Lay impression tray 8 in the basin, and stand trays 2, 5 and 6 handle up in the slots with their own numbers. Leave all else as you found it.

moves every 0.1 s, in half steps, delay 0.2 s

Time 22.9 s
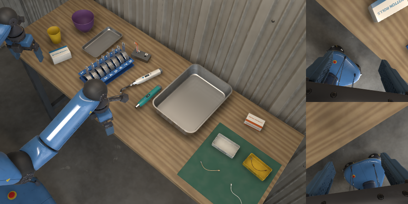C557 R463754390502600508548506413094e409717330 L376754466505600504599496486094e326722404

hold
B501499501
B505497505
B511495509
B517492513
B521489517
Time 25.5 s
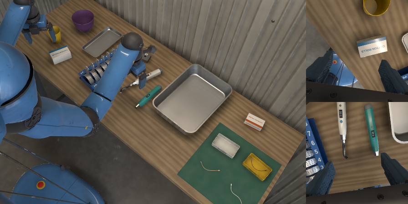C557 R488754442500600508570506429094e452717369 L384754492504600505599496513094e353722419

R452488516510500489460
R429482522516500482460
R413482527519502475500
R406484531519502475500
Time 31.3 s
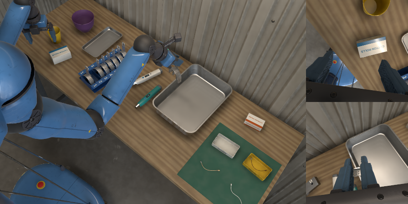C557 R536732449559572536552499415019e456717367 L384754492504600505599496513094e353722419

R606510481501508497500
R602510483503508496508
R582506486503506496500
R557504491502504499500
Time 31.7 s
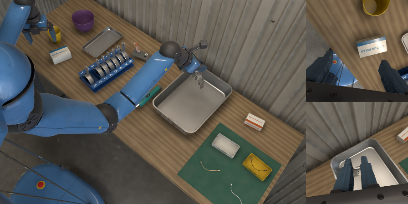C557 R560734445563571533547499412019e467712370 L385754492504600505599496513094e353722419

R529502495
hold
hold
hold
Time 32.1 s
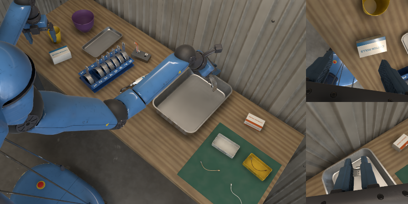C557 R571736443564570532545500410019e475707371 L385754492504600505599496513094e353722419

hold
hold
hold
R506528504505500491500
R514560507509500482500
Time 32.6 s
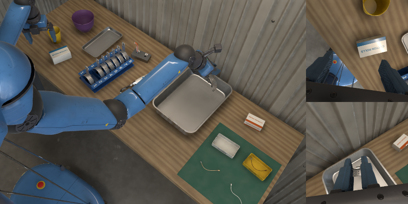C557 R571736443564570532545500410019e475707371 L385754492504600505599496513094e353722419

R514582507509500478500
R511584506510502475500
R503574501510500480500
R492556497507498486500
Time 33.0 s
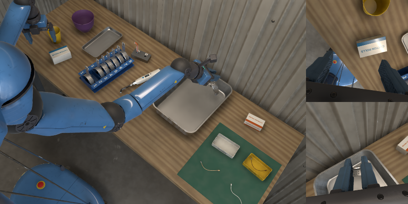C557 R574749444573559535544500410019e473709370 L384754492504600505599496513094e353722419

R472536487
R450522477501500502500
R439522469497500508500
R436530466493500514500
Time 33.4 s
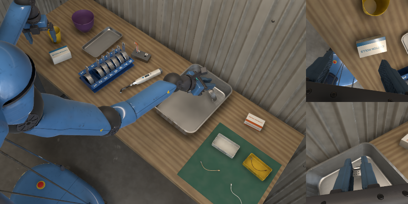C557 R570760443577551538544500410020e469712368 L385754492504600505599496513094e353722419

R439542469492500517500
R446550475491500518500
R455554479491500518500
R466554483491500518500
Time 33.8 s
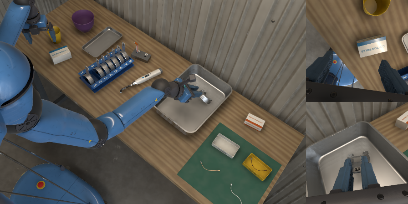C557 R556767436572560536544500410020e459719360 L384754492504600505599496513094e353722419

R476548487492500517500
R484542490492500517500
R491532495492500515500
R496522497493500514524
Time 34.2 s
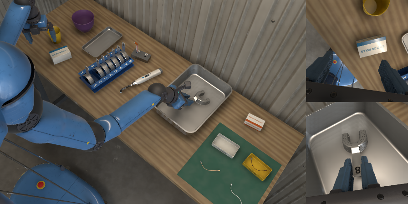C557 R549778432564570532544500410020e457720358 L384754492504600505599496513094e353722419

R497510499495500509500
hold
R500500500
hold
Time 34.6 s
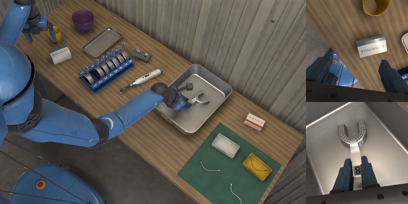C557 R548782432558576528544500410020e459718360 L385754492504600505599496513094e353722419

hold
hold
hold
R497472499
R495442498
